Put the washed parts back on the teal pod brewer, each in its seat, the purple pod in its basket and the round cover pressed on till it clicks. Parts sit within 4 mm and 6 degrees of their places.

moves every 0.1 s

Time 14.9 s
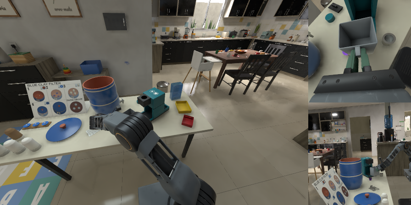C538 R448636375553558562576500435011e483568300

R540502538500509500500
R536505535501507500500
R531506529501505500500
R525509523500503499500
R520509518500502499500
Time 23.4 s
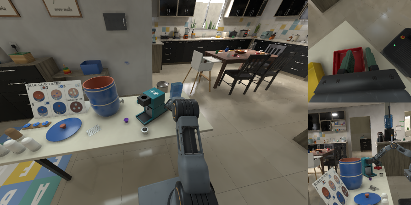C538 R566653383576557469461501408032e531574330

R500521499
R500513500
R500505500
hold
R499500500500500500468
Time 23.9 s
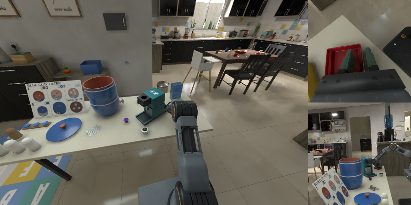C538 R566659383575558468461500408032e531577332

hold
hold
hold
hold
hold
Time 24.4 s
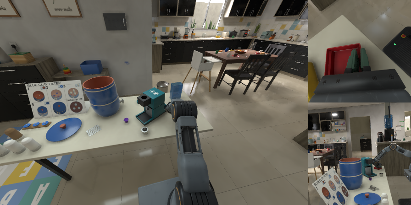C538 R566659383575558468461500408009e531577332

hold
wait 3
R497487497500499500500
R492474493500497500500
R483468485500493500500
R475471479500490500500
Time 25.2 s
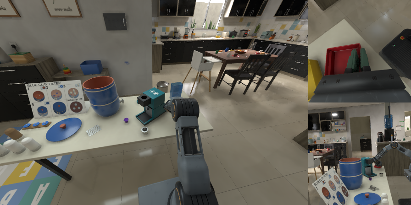C538 R564652381576558471464500407009e529569327

R468475473500487499500
R463480470500485500500
R459485469500483500500
R456488470500483500500
R453491475500482500500
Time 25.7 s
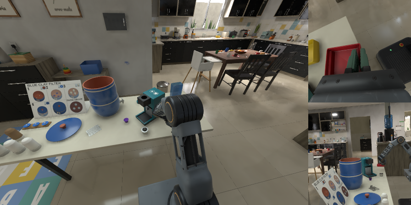C538 R543640365582557495493501400009e520553308

R450492481500481500500
R448494489500481500500
R447497497500481500500
R446500506499481501500
R445502513500481501500
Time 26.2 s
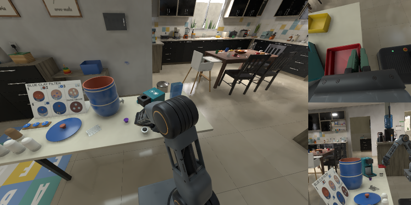C538 R516638360579557523527500404009e511550298

R446505520500481500500
R447507526500482500500
R449509530500483500500
R451510534501483500500
R457512537501484501500
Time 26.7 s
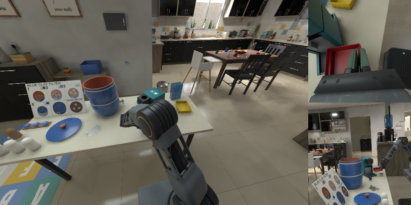C538 R490641373568557546555500417009e499557303

R466513540500485501500
R484513539500489500500
R501513536500494500500
R512513531
R514511525
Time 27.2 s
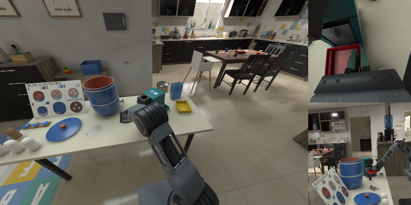C538 R483648391560558555568500426009e496566312

R510507514
R504502505501499500500
hold
hold
R503501504
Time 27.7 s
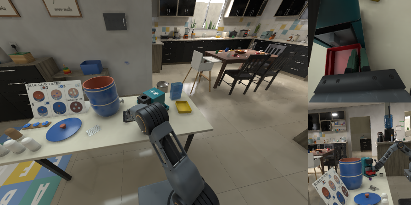C538 R486650394560557556568500427009e497568314

R505503507500499500500
R504504506
R501504503
R500507501
R500511500
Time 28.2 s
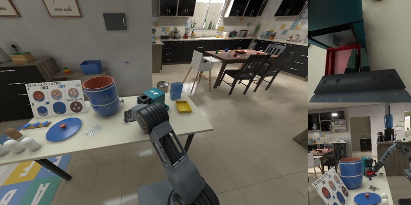C538 R487652397559557557569500428009e497569315

R501509500
hold
hold
hold
R500501500
R500503500500500500513
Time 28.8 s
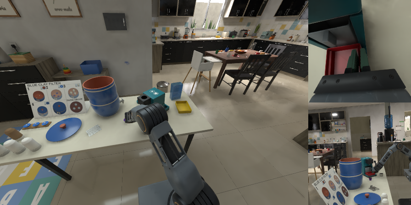C538 R487654397559557557569500428009e496570316

hold
hold
hold
hold
hold
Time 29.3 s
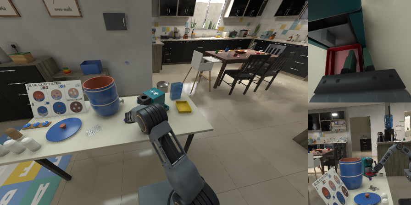C538 R487655397559557557569500428021e496571316

hold
hold
R500489499
R499479495
R496476482500499500500
R492480469500497500540
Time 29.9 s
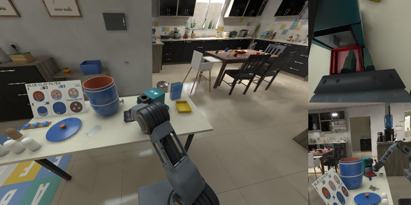C538 R486649393559558557569500428022e497566312

R489482459500493500540
R489485455500488500540
R491492457500484500540
R493500464500483500540
R497511479500487500540
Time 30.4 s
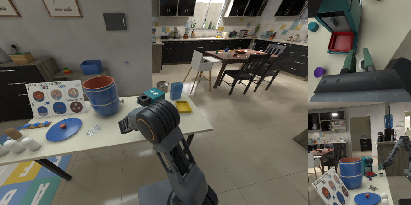C538 R482642374547557567582501442022e502553297

R501517492499493500540
R502514499499497500540
R501506500500499500540
R500501500500500500540
hold
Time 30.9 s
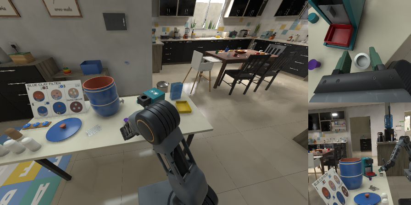C538 R482648371540557571587501451054e501553297

hold
hold
hold
hold
R500506500
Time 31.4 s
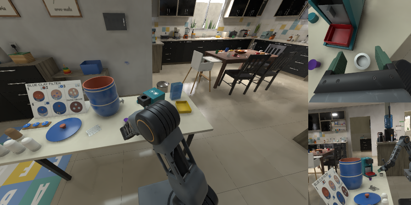C538 R482648371540557571587501451076e501553297

R500514500
R500518500
R500517500
R500510500
R500504500
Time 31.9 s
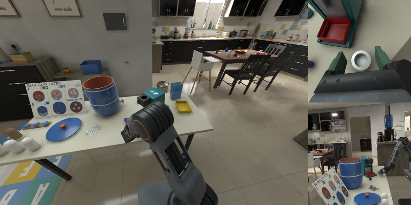C538 R482655371540557571587500451076e498557300

hold
R500500500501500500460
R500500500501500500460
R500500500500500500460
R500500500
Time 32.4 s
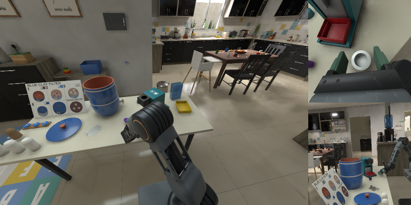C538 R482655371540557572587501451065e497557300

R500500500500500500460
R500500500500500500460
R500500500500500500460
R500500500500500500490
R500500500500500500490
R500500500500500500490
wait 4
R501485500500499500500
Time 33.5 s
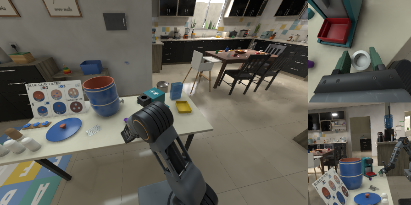C538 R482655371540557572587501451050e497557300

R502470500500497500500
R504458500500494500500
R506455501500492500500
R508449502500489500500
R510446502500485500500
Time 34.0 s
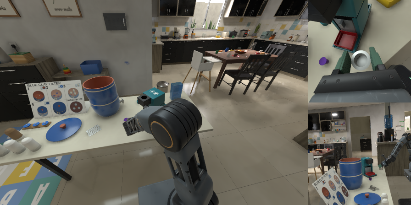C538 R484631371529557577593501464050e511546289

R510444504500483500500
R510444506500482500500
R508446512500483500500
R505448518501483500500
R499454527501485500500
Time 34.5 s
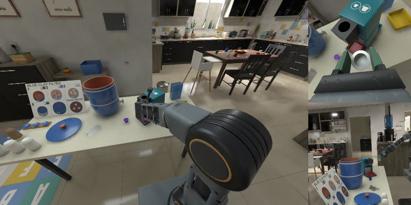C538 R488606376506558582600501492050e528540272

R495460534501487500500
R489470543500490499500
R486478548500492499500
R483489551500494500500
R484498547501496500500
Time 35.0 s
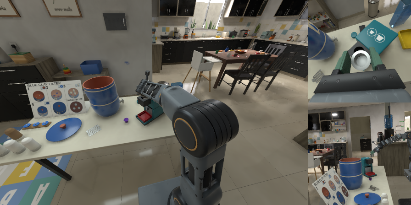C538 R481592401491558581600501510050e524542284

R488509534501497500500
R493515520
R498512508
R499506502
hold
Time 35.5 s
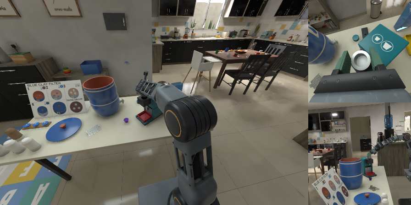C538 R479596408490557582599501511050e520546293

hold
R499503499
R499506499499500499500
R499510499
R500510500
